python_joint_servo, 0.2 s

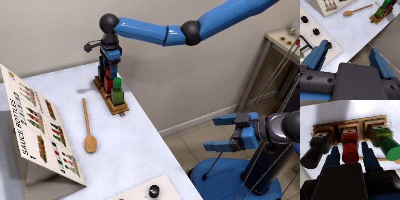R joints 23 48 54 0 -102 155, 642 -456 130, 0 0 -100, -3 100 0, 50. L joints 2 12 125 42 -95 -34, 549 86 272, 51 -65 -57, -79 -62 0, 94. Torso joints 793. Base. Camera 998 424 876, -40 -61 -69, -88 48 8
right.servo_j([0.404, 0.831, 0.950, 0.001, -1.780, 2.705])
right.gripper.move(0.050)
left.servo_j([0.040, 0.209, 2.178, 0.732, -1.658, -0.590])
left.gripper.move(0.094)
torso.move(0.793)
base.move(0.000, 0.000, 0.000)

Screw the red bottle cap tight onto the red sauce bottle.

right.servo_j([0.405, 0.836, 1.040, 0.000, -1.867, 2.686])
left.servo_j([0.041, 0.208, 2.180, 0.733, -1.658, -0.591])
